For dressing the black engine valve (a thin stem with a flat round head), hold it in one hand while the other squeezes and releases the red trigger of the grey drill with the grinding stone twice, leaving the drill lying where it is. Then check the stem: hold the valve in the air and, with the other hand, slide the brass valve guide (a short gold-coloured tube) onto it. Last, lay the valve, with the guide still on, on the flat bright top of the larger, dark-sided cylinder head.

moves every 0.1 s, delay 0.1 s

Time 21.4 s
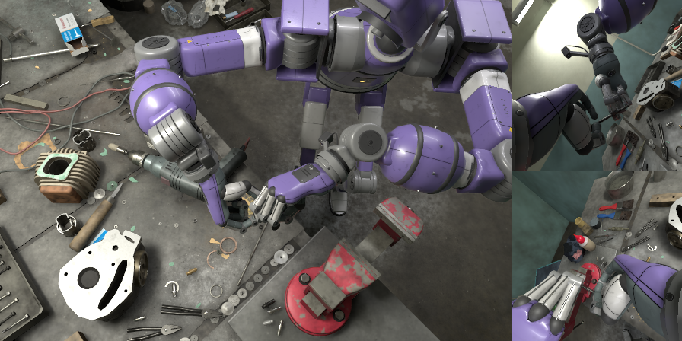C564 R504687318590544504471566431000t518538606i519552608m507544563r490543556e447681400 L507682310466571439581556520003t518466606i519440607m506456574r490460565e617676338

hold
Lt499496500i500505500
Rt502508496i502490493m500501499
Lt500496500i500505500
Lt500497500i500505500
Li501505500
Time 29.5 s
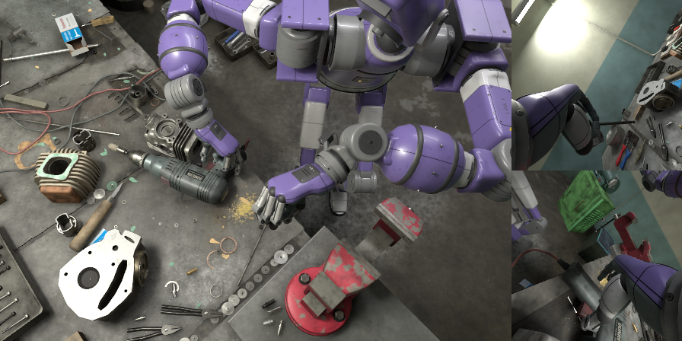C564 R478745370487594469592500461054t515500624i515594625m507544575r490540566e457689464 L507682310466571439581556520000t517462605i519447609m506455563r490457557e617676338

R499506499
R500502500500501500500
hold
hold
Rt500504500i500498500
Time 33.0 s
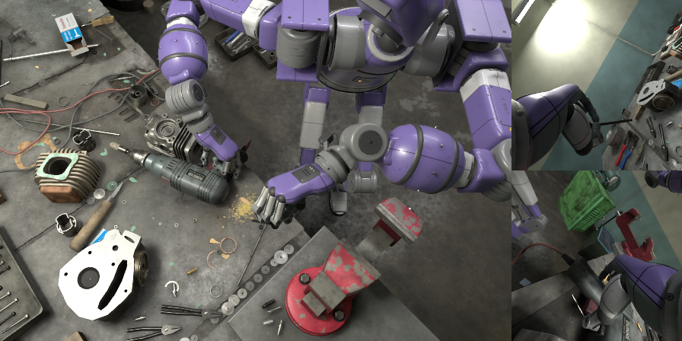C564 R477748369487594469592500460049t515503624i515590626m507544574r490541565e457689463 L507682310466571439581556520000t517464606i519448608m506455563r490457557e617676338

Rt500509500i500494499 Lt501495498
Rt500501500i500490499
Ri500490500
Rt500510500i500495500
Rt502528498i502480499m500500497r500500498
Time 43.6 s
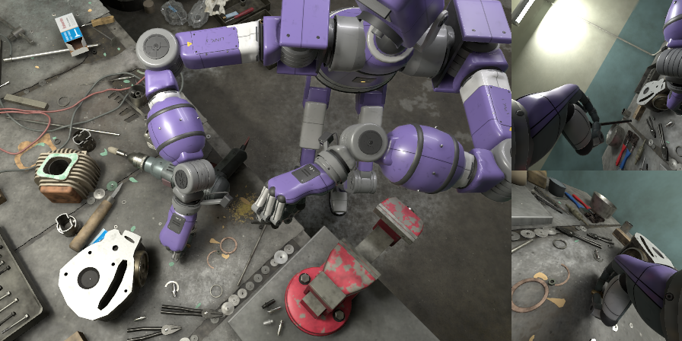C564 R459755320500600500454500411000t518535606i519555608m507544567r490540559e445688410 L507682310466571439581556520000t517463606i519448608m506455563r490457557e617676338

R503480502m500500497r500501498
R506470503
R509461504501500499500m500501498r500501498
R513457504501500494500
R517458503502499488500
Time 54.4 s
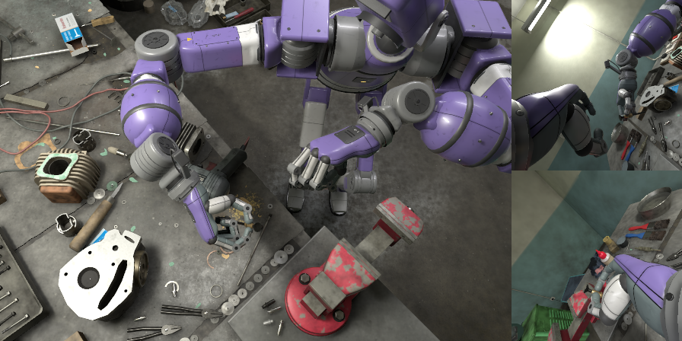C564 R499690311595531500489535407000t520535607i520555608m507545562r490543556e445684406 L524668321465571439581556519018t517476606i517430607m506456574r490460566e631667341

R469509501501513507500
R468509501502514508500
R468509501503515508500
R469509500502515508500
R469509500502515508500
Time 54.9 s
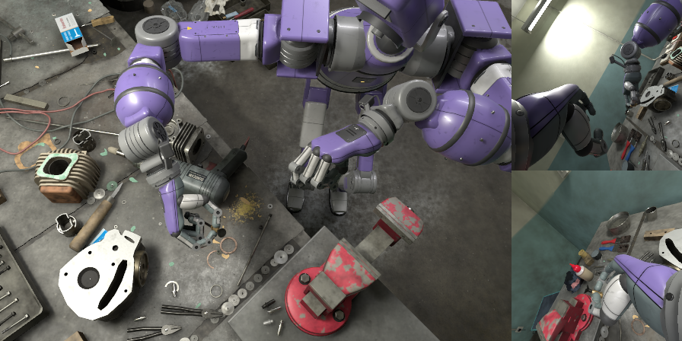C564 R482695310587544478461535415000t519536607i520555608m507545562r490543556e444683415 L524667321466571439581556520018t517476606i517430607m506456574r490460566e632666341

R468509500502515508500
R470509501502514508500
R470509500502514508500
R470509500503515509500
R470509500503515509500
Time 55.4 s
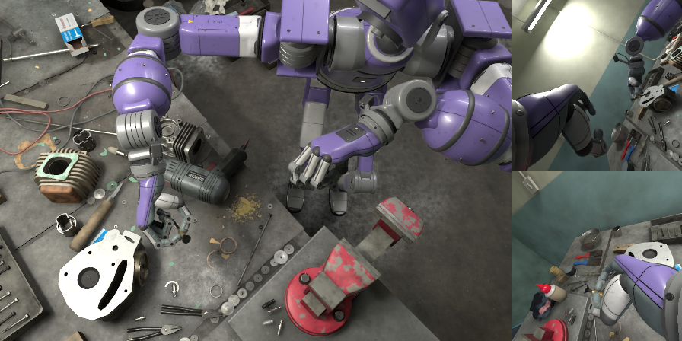C564 R465701309571556458436529429000t519536607i520555608m507545562r490543556e444682420 L524667321466571439581556520018t517476606i517430607m506456574r490460566e632666341

R470509500502515508500
R470509500502515508500
R471509500502515508500
R470510499502515508500
R469510499502515508500
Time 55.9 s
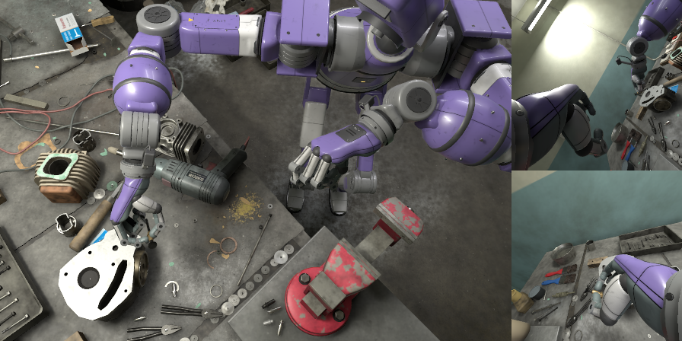C564 R448706308549567444415520451000t519536607i520555608m507545562r490543556e444682422 L524667321466571439581556520018t517476606i517430607m506456574r490460566e632666341

R469510499502515509500
R469510499502515509500
R471509499502515508500
R473509499502513507500
R476508498502511506500
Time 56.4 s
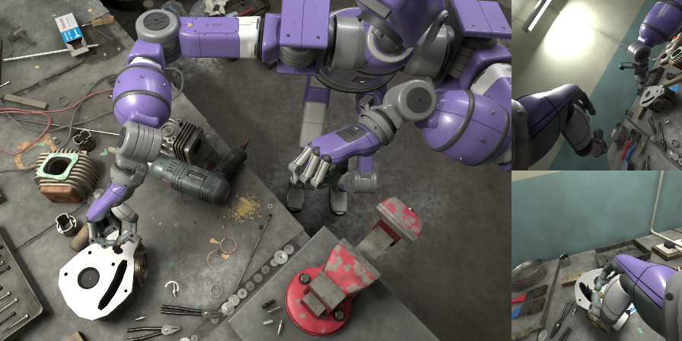C564 R431711306522574437403508476000t519536607i520555608m507545562r490543556e444683419 L524667321466571439581556520018t517476606i517430607m506456574r490460566e632666341

R479507499502510505500
R484506499501508504500
R487504500501506503500 L501500500
R491503500500504502500
R495501500500502502500
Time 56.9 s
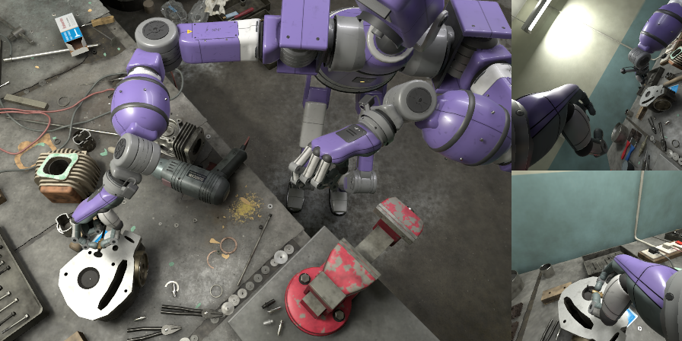C564 R421714306507577436400501490000t519536607i520555608m507545562r490543556e444684414 L524667321466571439581556520018t517476606i517430607m506456574r490460566e632666341

hold
R500500500
hold
R500501499
R500506498503501500500
R500511497507501499500
R501515495510501499500
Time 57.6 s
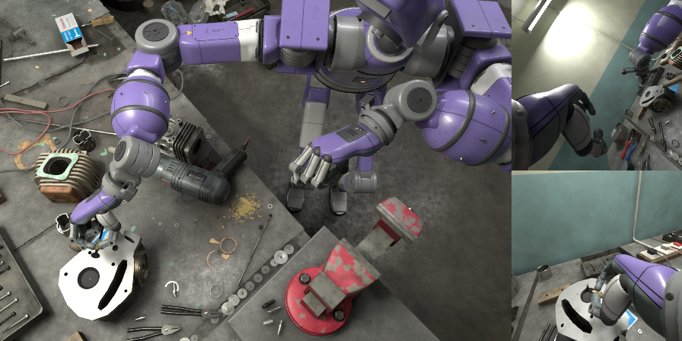C564 R420716305505578437400500492000t519536607i520555608m507545562r490543556e444685413 L524667321466571439581556520018t517476606i517430607m506456574r490460566e632666341

R501518494511501500500
R500519494511502501500
R500519495511502500500
R500518495512501500500
R500516496512501500500
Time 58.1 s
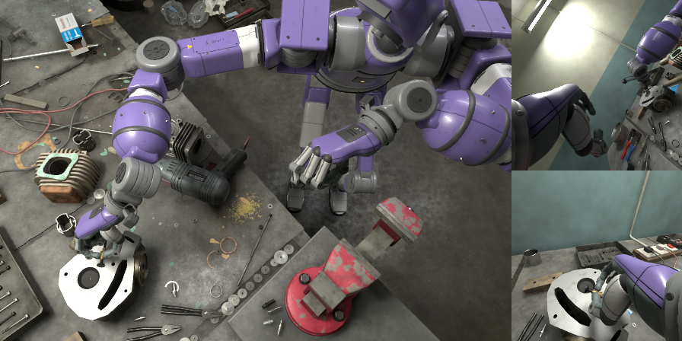C564 R420725303504588453400501494000t519536607i520555608m507545562r490543556e446688403 L524667321466571439581556520018t517476606i517430607m506456574r490460566e632666341

R500513497511501501500
R500509498509500501500
R500507499507500501500
R501505500506500500500
R501503500
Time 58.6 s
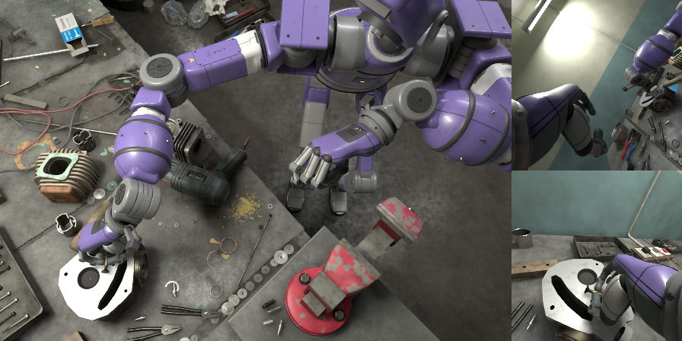C564 R420732302502595470400501495000t519536607i520555608m507545562r490543556e449691394 L524667321466571439581556520018t517476606i517430607m506456574r490460566e632666341

R500501500
hold
hold
hold
R500499500t500504498i500496498
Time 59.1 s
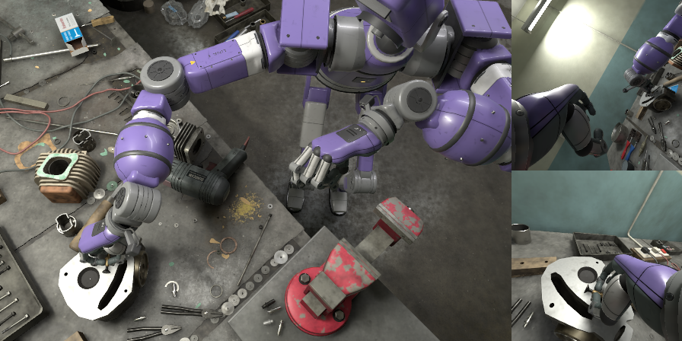C564 R421733302502596473400501495000t519536607i520555608m507545562r490543556e449691393 L524667321466571439581556520018t517476606i517430607m506456574r490460566e632666341

Rt501500500i500499500
Rt500499500i500501500
R500499500t500498500i500502500
Rt500497500i500503499
R500497500t500497500i500503500
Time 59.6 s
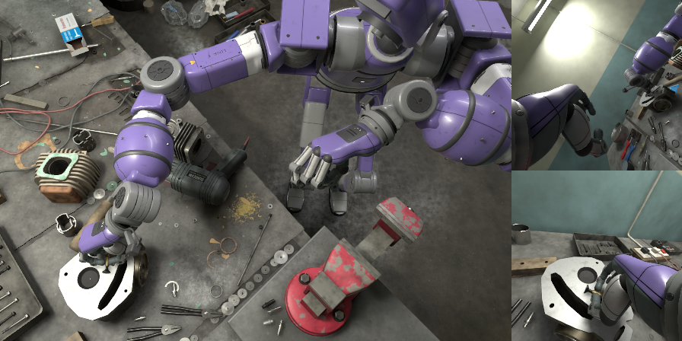C564 R421732302502596473400501495002t519534607i520556608m507545562r490543556e449691393 L524667321466571439581556520018t517476606i517430607m506456574r490460566e632666341

R500490500t499492501i499510500m500499505r500498504
R501482501t498489500i498514500m500498507r500499505
R505473506t497490499i497515499m500499508r500499505
R510467512t498492500m500499507r500499506
R517467518t499496500i498504500
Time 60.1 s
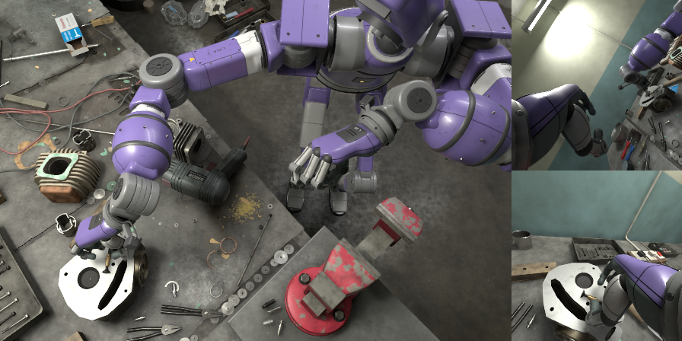C564 R422723304502596472400501495021t517522606i518572608m507544570r490542561e449689393 L524667321466571439581556520018t517476606i517430607m506456574r490460566e632666341

R521473522r500499504 L500500500
R519479520501500500500m500500501
R513486514
R507493507
hold
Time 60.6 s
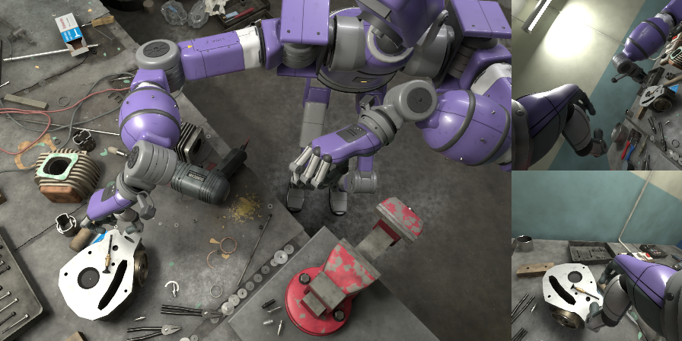C564 R430711313502596473400500495025t516519607i516574608m507543574r490540566e446686400 L524667321466571439581556520018t517476606i517430607m506456574r490460566e632666341

hold
hold
hold
hold
hold
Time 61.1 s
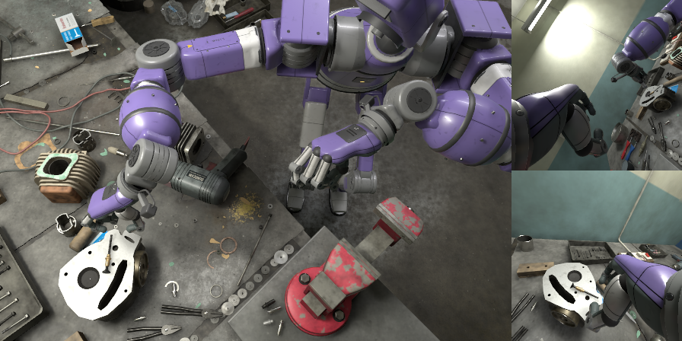C564 R430711314502596473400501495025t516519607i516574608m507543574r490540566e446686401 L524667321466571439581556520018t517476606i517430607m506456574r490460566e632666341

hold
hold
hold
hold
hold
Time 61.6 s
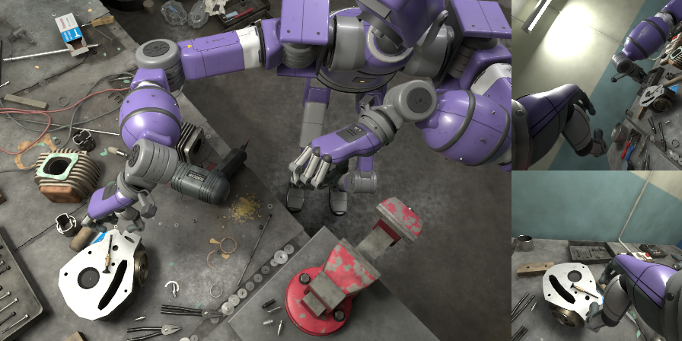C564 R430711314502596473400501495025t516519607i516574608m507543574r490540566e446686400 L524667321466571439581556520018t517476606i517430607m506456574r490460566e632666341

done
